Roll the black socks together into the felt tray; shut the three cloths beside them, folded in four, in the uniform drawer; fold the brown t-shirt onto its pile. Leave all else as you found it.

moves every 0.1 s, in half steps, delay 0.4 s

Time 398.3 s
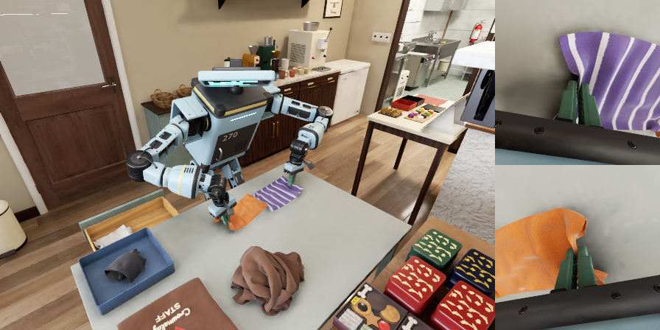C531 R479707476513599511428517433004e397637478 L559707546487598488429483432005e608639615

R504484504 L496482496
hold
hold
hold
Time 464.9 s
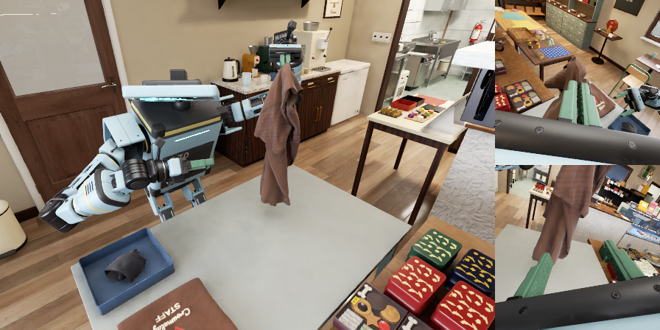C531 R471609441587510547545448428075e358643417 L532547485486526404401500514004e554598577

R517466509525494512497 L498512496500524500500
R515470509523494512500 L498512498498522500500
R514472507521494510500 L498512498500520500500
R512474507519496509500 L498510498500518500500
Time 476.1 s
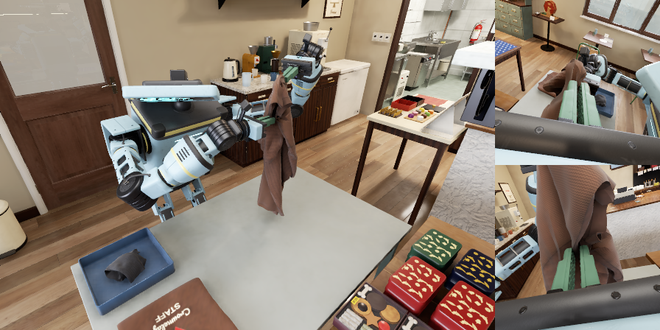C531 R522586473574504567567500426009e418625421 L531555484446526420417500556004e555606568

R500500500500500500495
hold
hold
hold
hold
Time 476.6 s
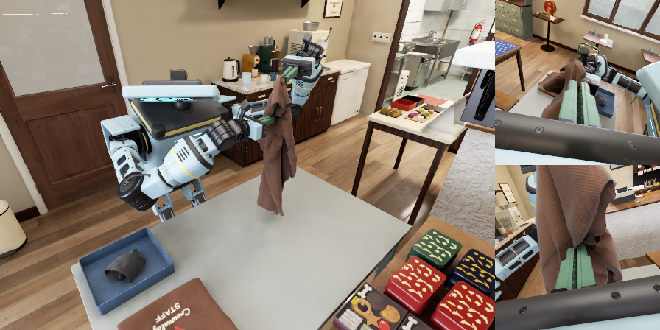C531 R522586473574504567567500426002e418625421 L531555484446526420417500556004e555606568

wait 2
R498496502 L498494502
R498480504498500498500e494474502 L496478504498500500500e496496478
R496460504e488446505 L494460506e491486463
R494442504498500498500e483426509 L493446508498500498500e485468465
R496442504e485422513 L496440506498500498500e480458468
R498446504498500500500e485428515 L496444504e480456478
R498454502e487438517 L498454502e479458488
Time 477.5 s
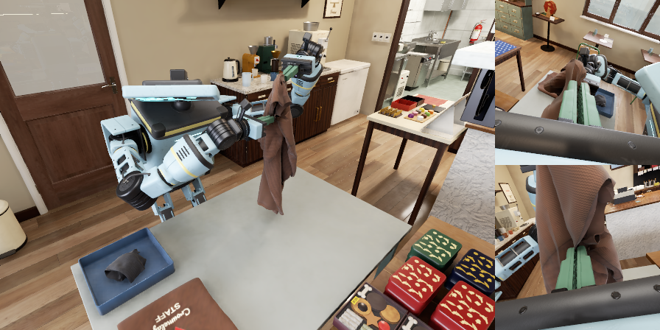C531 R522583474574503568568499426002e416619421 L531551484446525420417501556004e554604564

R500462500500500500500e487448519 L500462500e479462492
R500464500e488448523 L500464500e476462494
R502472498e488452527 L504470494e473466492
R506484494502500502500e490460531 L509484491502500502500e469474492
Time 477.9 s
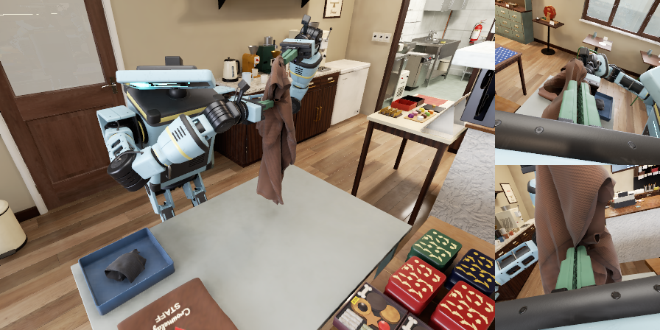C531 R521570475574504568568498426002e413603425 L529538486446525420417502556004e550595559

R511506491504500502500e494480524 L511506485e475492490
R509514491e497496510 L509514489504500502500e489504491
Re500504498 L507510492
R498496500500500500500
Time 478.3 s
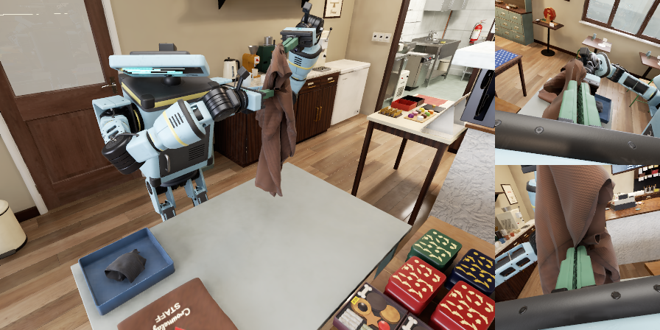C531 R521562474573504568568498427002e411592430 L530531485446525420418502557004e544587557

hold
hold
hold
hold
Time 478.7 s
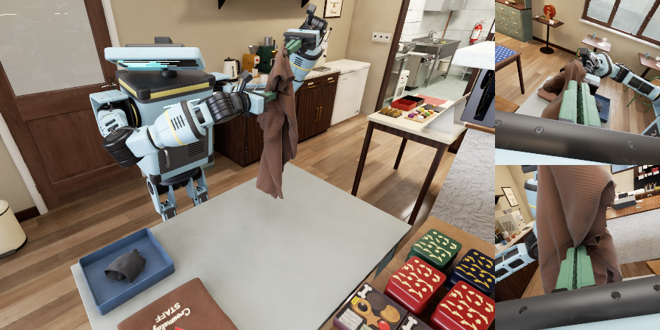C531 R523565473573503568568501427002e411592432 L532534483445526421418499557004e542588556

hold
hold
R498494500 L500498504498500500514
R496494498 L502498504498500500529
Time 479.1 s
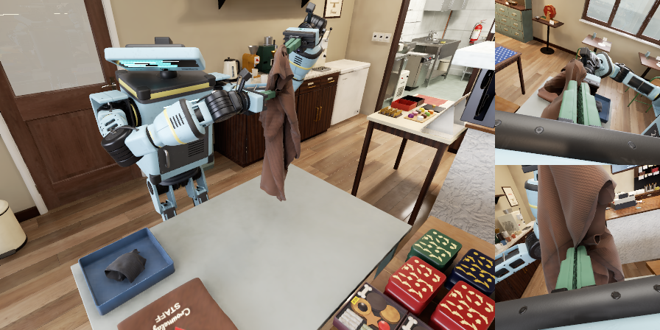C531 R522564473573503568568500427002e410592432 L531533483445526420417500557004e542588556

R496494498 L504498504500500500500
R494490496 L508500507500500500514
R488484493498504502500 L513502515
R483478491494506504500 L520504524498502502504
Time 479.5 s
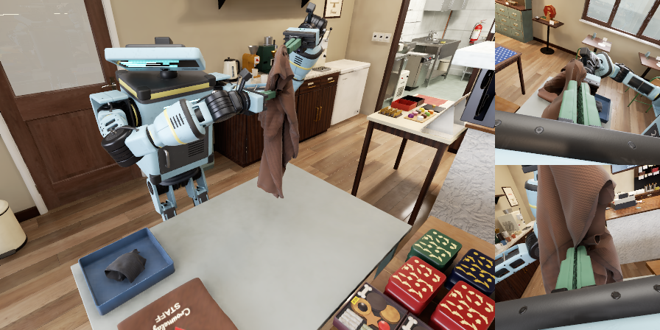C531 R522564473573503568568500427002e410592432 L532533484445526420417500556016e542588556

R477472490489510507500 L529506536496506502500
R471466486487516511500 L539512543496506504504
R467462485483518515500 L541516547494506504500
R467462485481518515500 L537518545494508504505
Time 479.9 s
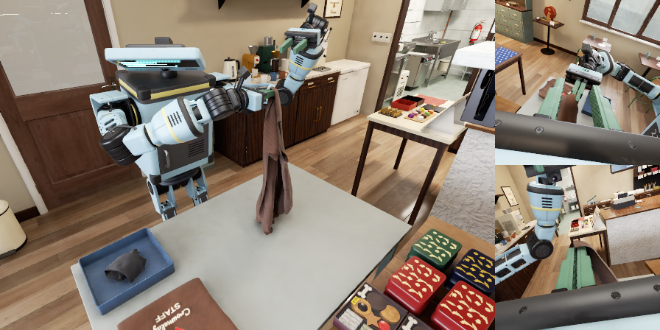C531 R520561471575505566566500425002e407588430 L534533486445525420418500557041e543589558

R471464488483520515500 L529520538494508504500
R477468488483520515500 L522522528494506504500
R481472489479516512500 L513528517496504502500
R483478491475512512500 L505532510498506502500
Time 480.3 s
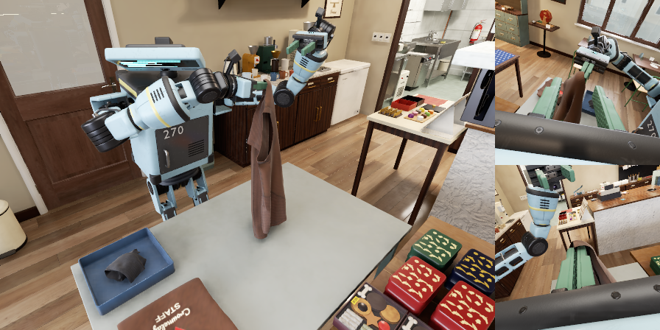C531 R514554468581519556558497418002e397572430 L542536496441520422420501560050e545592563

R485480491473510512500 L504540506498506504500
R487478491471510512500 L502546506498504504500
R486478493469510512500 L501554508498504502500
R486478495469510512500 L503560508496506502500
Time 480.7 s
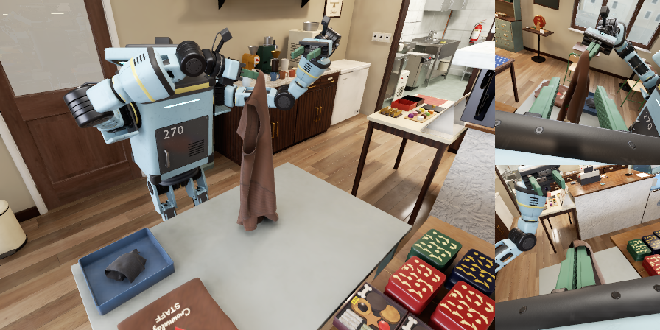C531 R509548466584532543548491413002e392561433 L546541501438516424423501563050e546597566

R486480493467512514500 L502566506498506502500
R487480491467512514500 L502570504498506502503
R486478493467512514500 L502576506498506504500
R487480491467512514500 L502578506498506504500e488560525
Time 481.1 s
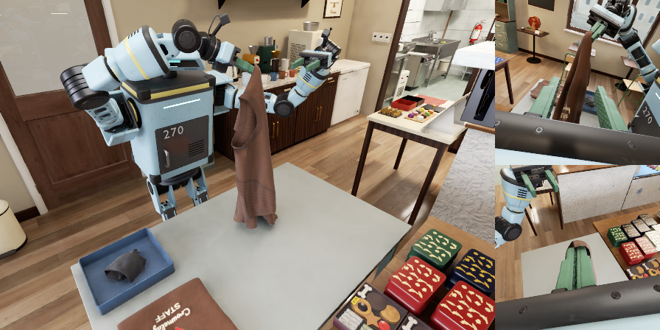C531 R506544464583548528543476413002e390550440 L547551502435514426425501566050e546607568

R487480491467512514500 L502578504498504502500
R487480491467512514500 L500580504498504502500
R487480491467512514500 L500582504498504502500
R488482493467512514500 L500582504498504502500
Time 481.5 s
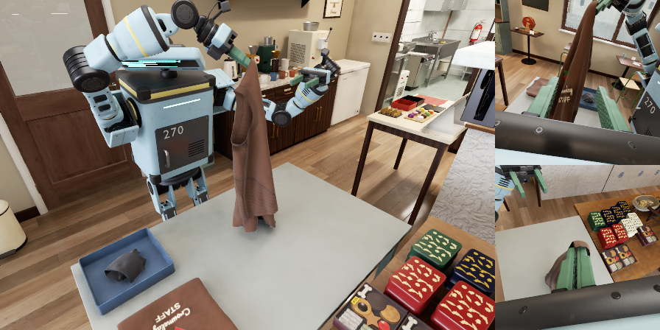C531 R502539462578562504538457418002e391538451 L548569503431510429428500570053e544623573

R488482493467510514500 L502580502498506502500
R490482493471510512500 L502572502
R494488496483506507500e513498511 L500544502500502500500
Re517514485
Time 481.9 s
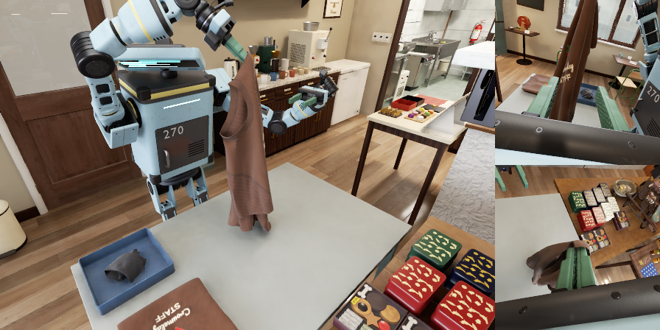C531 R500535460572568484537444426002e392532458 L548584504429508430430501571053e541633576

Re516522475 L500500498500500500500
Re516526473 L500502498
Re518526475
R500498502e520522479
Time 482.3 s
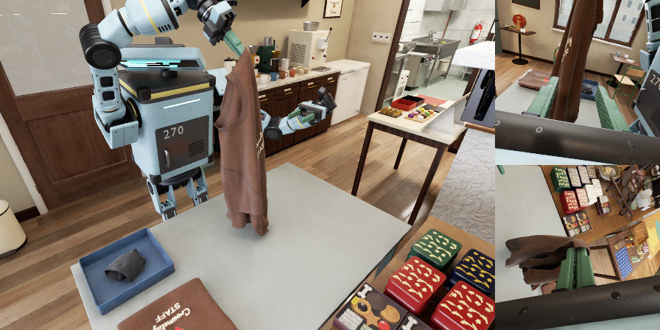C531 R498532460564569466537433436002e396530463 L548599505427506432432501573053e537641579

R498496500494502502500e517514491 L500512502
R494490496484506505500 L500544502500502502500
R492488493477508510500 L500566502500504502500
R490482497475508510500 L502562502498504502500
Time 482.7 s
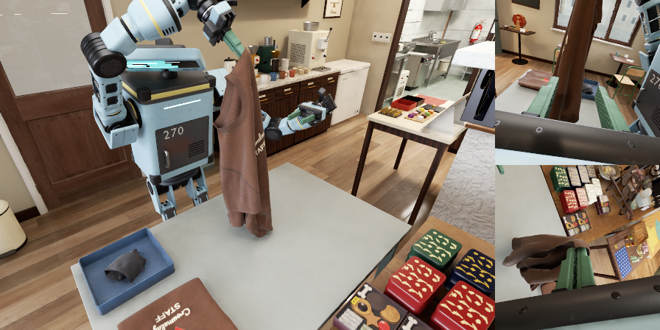C531 R498532459564569466537433435002e400535458 L548599505427506432432501573053e537641578

R492486497477508508500 L500556502498502502500
R492488493479508506500 L500552502498502502500
R492488493481506507500 L500544502498502500503
R494488496485504507500 L500536502500502500500
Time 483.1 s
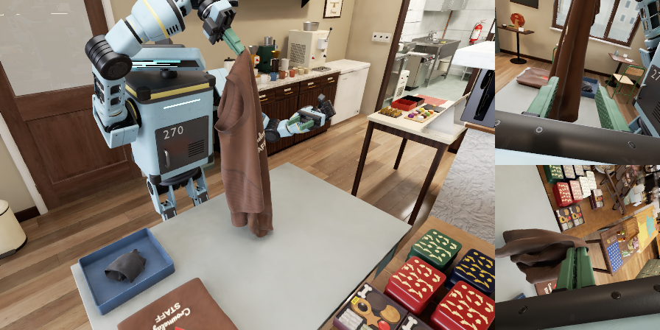C531 R496530458559567455538428442002e402533462 L548609505426505433433501574053e534646580

R496492500490504503500 L500526500
R498496500 L500510500
hold
hold
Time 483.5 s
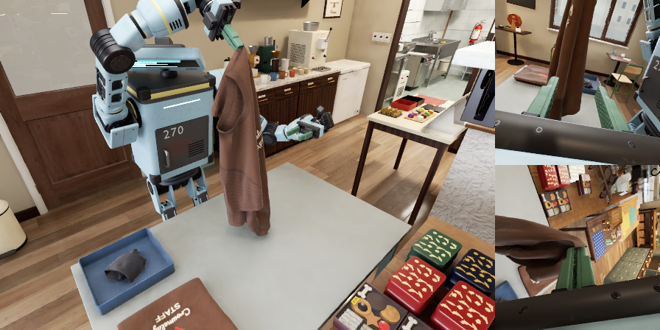C531 R495527457553563444539422451002e403532466 L548618505425503434434501575056e531649581

hold
hold
hold
hold
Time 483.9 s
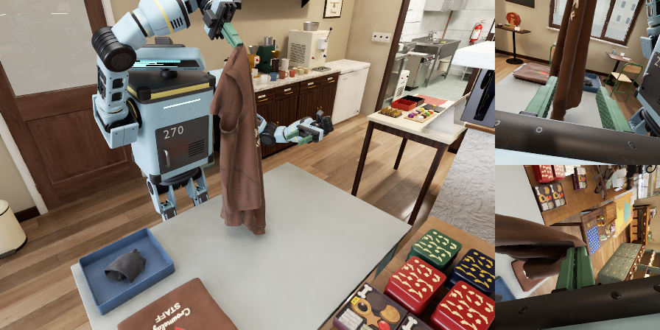C531 R495526457551561440540421453002e403531467 L548622505424504435435501576056e531650581

hold
hold
hold
hold
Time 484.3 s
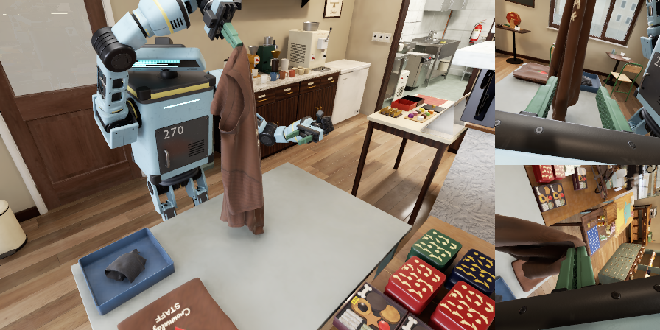C531 R495526457551561440540421453002e403531467 L548622505424504435435501576056e531650581

hold
hold
hold
hold
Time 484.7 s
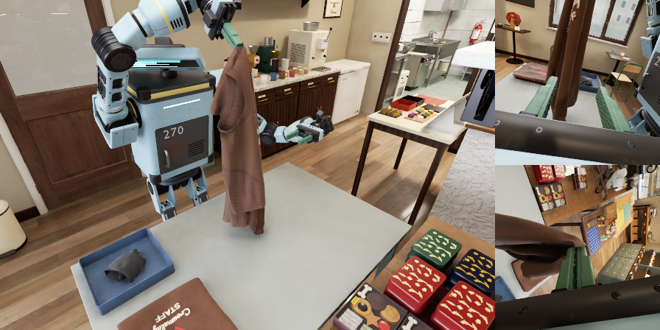C531 R495526457551561440540421453002e403531467 L548622505424504435435501576056e531650581

hold
hold
hold
hold
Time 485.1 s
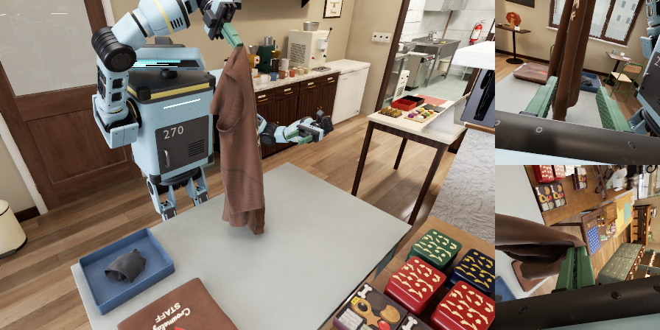C531 R495526457551561440540421453002e403531467 L548622505424504435435501576056e531650581

hold
hold
hold
hold
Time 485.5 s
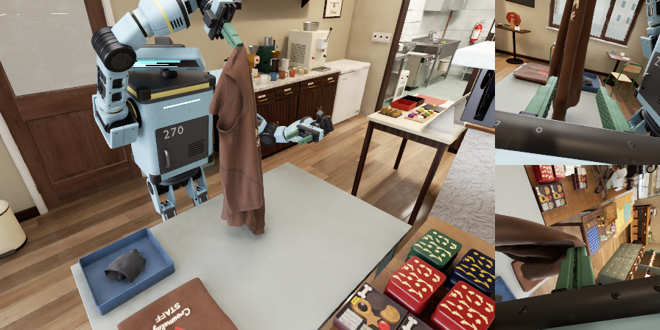C531 R495526457551561440540421453002e403531467 L548622505424504435435501576056e531650581

hold
hold
hold
hold
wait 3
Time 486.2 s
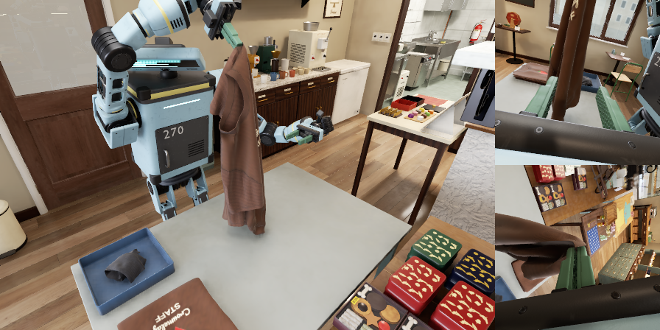C531 R495526457551561440540421453002e403531467 L548622505424504435435501576056e531650581

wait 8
R500498494496504500500 L492500493500496500497
R501498486494508500500 L483500487500492500500
R500498480492512497500 L477500484500490500500
R500498476490516495500 L475500482498488500500
R500498474488518495500 L470500478498486500500
R500498470486518497500 L466500473500484500500
R500496468486520497500e518508503 L464500471500482500497
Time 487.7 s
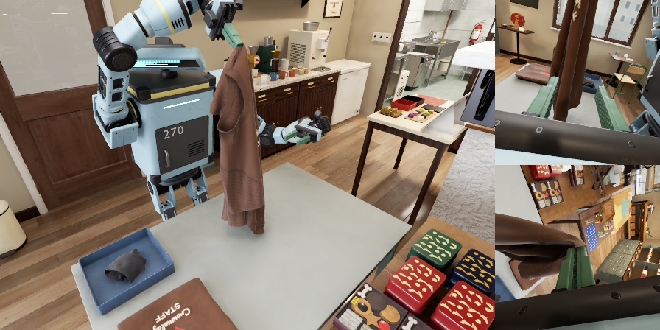C531 R495526454548559435537419454002e404531468 L545622503428504431431501572053e528653582

R498496468486522495500e522510502 L462500471500480500500
R499498466484522495500e520506505 L460500471500480502500
R499496464484522495500e519506507 L460500469500480502500e471524512
R499494464484524495500 L458500469500480500500
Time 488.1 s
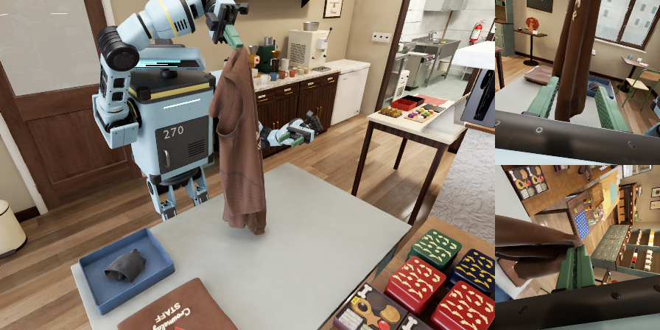C531 R495526448540551424528414457002e406531469 L538622497437504423423501563050e523659584

R499494466484524493500 L460498471500480500500
R501502464484524495500 L460504469500480500497
R499498464484524495500e529514508 L460500469498480500500
R498496468484522495500e532520500 L460498471500480500500
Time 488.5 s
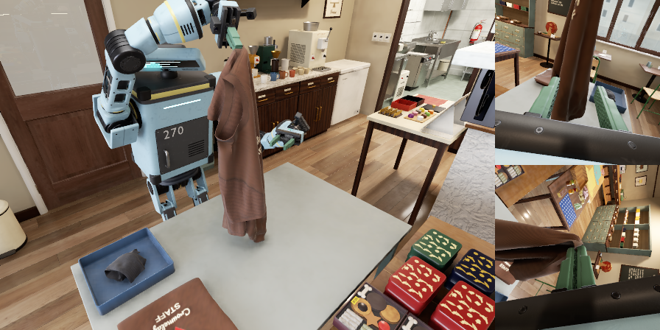C531 R494525441529542414519409462002e410533470 L530622491448503415415501552050e518664586

R498496472486520497500e532522496 L466498475500482500500
R499498482492512497500e524520496 L479498486
Re513514491
L500502500500500500500
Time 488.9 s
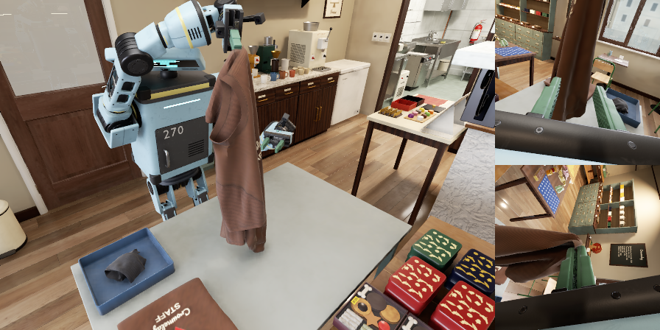C531 R494525433514531406508405470002e415535472 L521622484462503408408501539047e511668587

R500500494496504500500e512512495 L492502493500496500500
R499498484492512497500 L479502484500490500500
R500500478490516497500 L473500480500486500497
R500498478488516497500 L473500482500486500500
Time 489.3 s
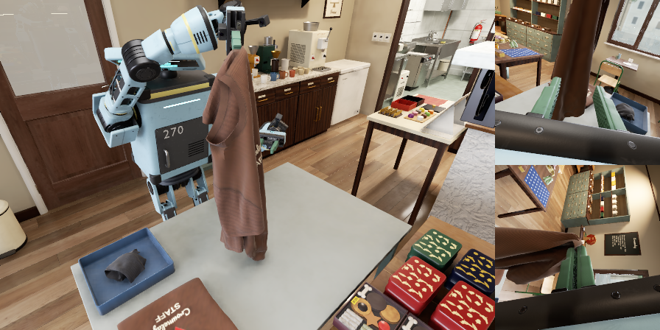C531 R494524430507527404505404474002e420540471 L518622482467503406405501533047e507670586

R499496486492512497500 L481496487500490500500
R498498494e510512499
Re505514488 L498500500
R500500498498500500500 L498502500
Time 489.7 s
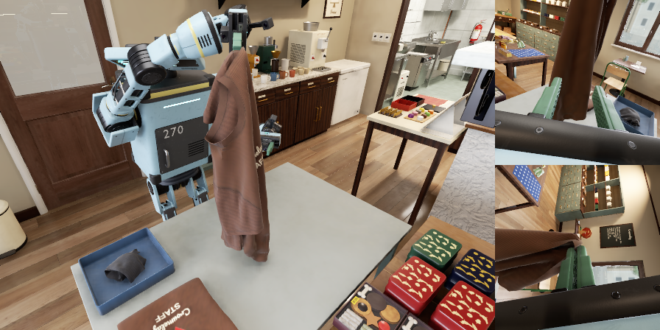C531 R494524425498520402501402480002e425543473 L513622478476503403403501524044e503672584

R498496494496504498500 L492500495500498500500
R499498492494506498500 L488500493500494500500
R500502494496504500500 L492500493
R500500498498502500500 L498500498
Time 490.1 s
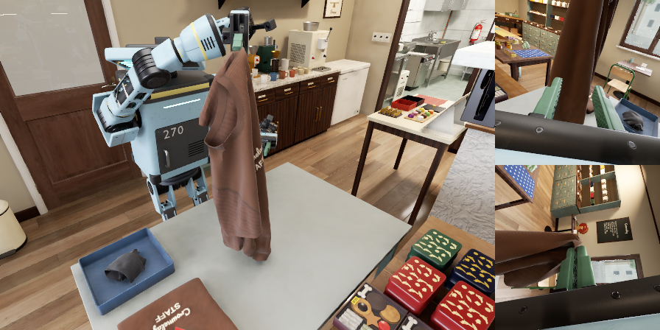C531 R494524424496519402500402481002e426546472 L511622477478503403402501522044e502673583

R500498500 L500500500
hold
hold
hold
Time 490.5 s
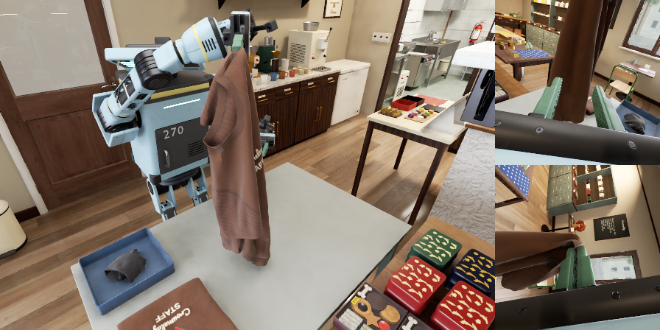C531 R494524423493517402499401483002e428546472 L510622476481503402402501520044e500674582

hold
hold
hold
hold
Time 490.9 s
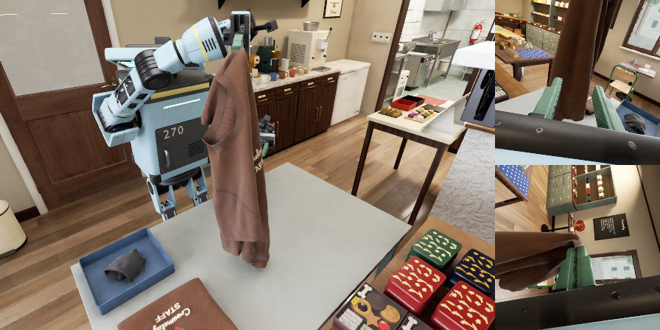C531 R494524423493517402499401483002e428546473 L510622476481503402402501520044e500674582

hold
hold
hold
hold
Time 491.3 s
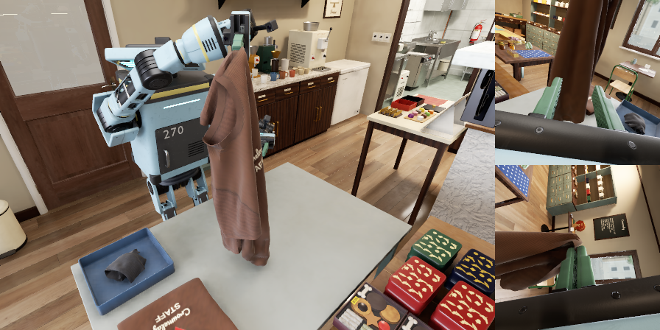C531 R494524423493517402499401483002e428546473 L510622476480503402402501520044e500674582

hold
hold
hold
hold
hold
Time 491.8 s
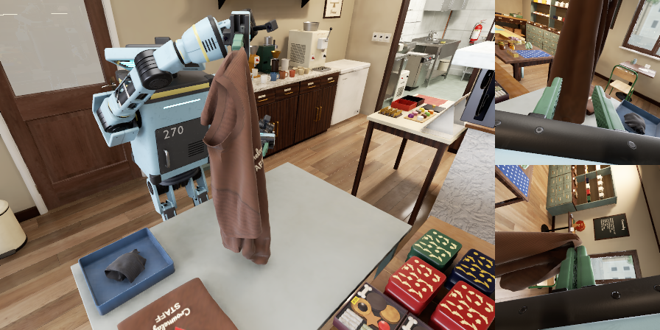C531 R494524423493517402499401483002e428546473 L510622476481503402402501520044e500674582

hold
hold
hold
hold
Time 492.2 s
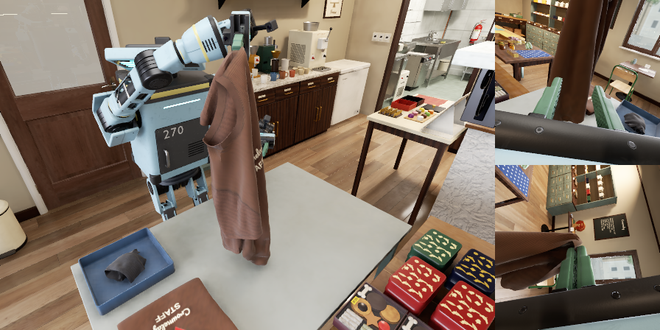C531 R494524423493517402499401483002e428546473 L510622476481503402402501520044e500674582

L489500487500494500500
L478498474500488500500
L467496463500484500500
L461494457500480500497e434514443
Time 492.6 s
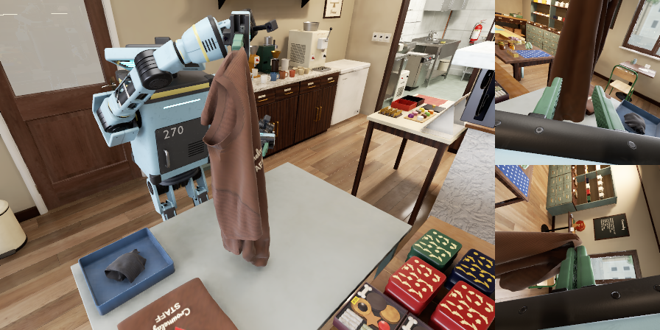C531 R494524423493517402499401483002e428546473 L510622476481503402402501520044e500674582

L458494451500478500500e417512436
L458494451500478500500e418506440
L474496470500484500500e462502469
L493498491e512498501
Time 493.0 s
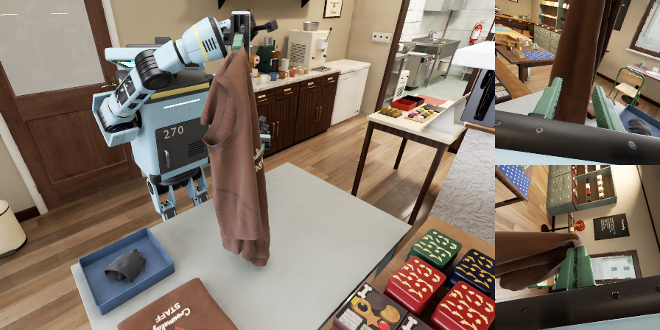C531 R494524423493517402499401483002e428546473 L505621471488503401401501512044e495676576

Le537496515
L489498487500496500500e506496496
L469500464500484500500e443500462
L463494459500482500500e439498455
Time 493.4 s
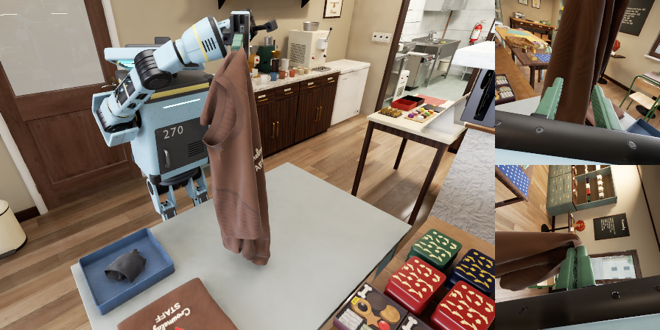C531 R493524423493517402499401483002e428546473 L497620461503503400400501497041e482677566

L478496478500490500500e497496484
Le544494505
Le559492512
Le557490510
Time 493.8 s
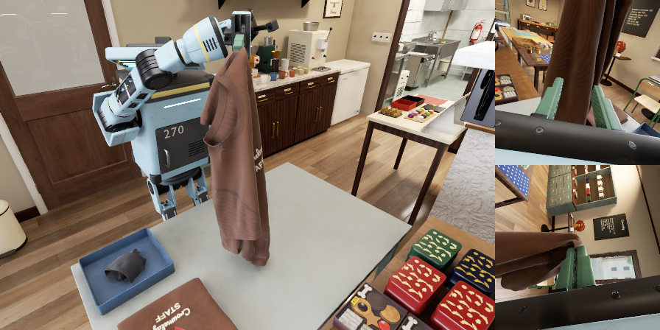C531 R494524423493517402499401483002e428546473 L493620457510503401401500490041e476676561

L483498483500492500500e507492484
L463496459500482500500e451494454
L465494463500484500500e473490458
L483496485500492500500e535484483
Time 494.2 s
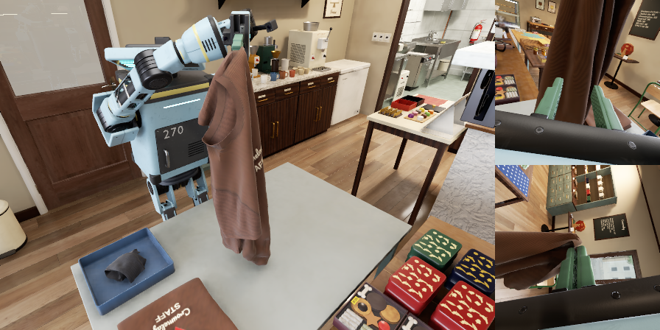C531 R494524424493517402499401483002e428546473 L492619455513503401401501487041e487675562

Le572480499
L504500502e580474502
Le578470500
Le574464500
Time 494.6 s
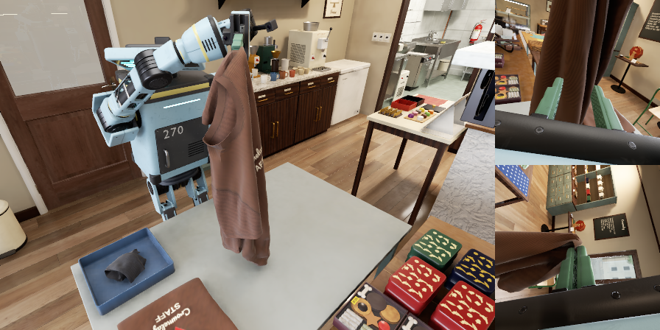C531 R493524423493517402498401483002e428546473 L486619449522502403403500478041e482674556

Le572458497
L500500500e571454495
Le567452495
Le561448495
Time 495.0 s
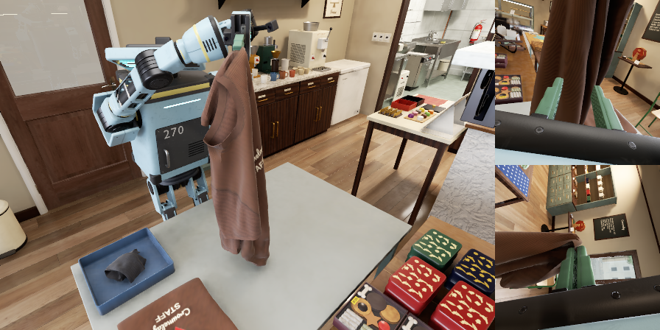C531 R494524423493517402499401483002e428546473 L486619449524502403403500476041e502666555

Le557444492
Le553440492
Le549440492
L500500500e545436489
